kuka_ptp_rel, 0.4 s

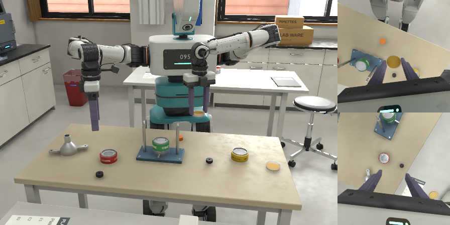R joints 114 51 -107 73 -76 97 -74, 530 -380 202, 0 0 -100, 100 9 0, 85. L joints 117 19 -102 109 114 -80 101, 364 33 168, 0 1 -100, -28 96 1, 53. Torso joints 315. Base. Camera 1654 -201 693, -92 8 -38, 8 100 0

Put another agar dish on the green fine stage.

R: PTP_REL {A1 -0.01, A2 0.00, A3 0.00, A4 -0.06, A5 0.01, A6 0.01, A7 -0.06}
L: PTP_REL {A1 -0.98, A2 -15.37, A3 2.37, A4 -21.94, A5 3.20, A6 -4.64, A7 -1.22}
L: GRIP(49.7)
